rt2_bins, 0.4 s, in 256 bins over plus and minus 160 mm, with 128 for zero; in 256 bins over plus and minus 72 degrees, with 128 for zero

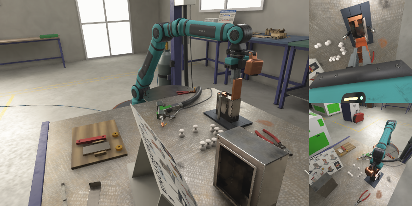R 878 318 226, 0 0 -100, -12 99 0, 12. Camera 1716 -324 562, -88 24 -40, 28 96 -5

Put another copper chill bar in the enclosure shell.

0 129 129 74 128 128 128 255
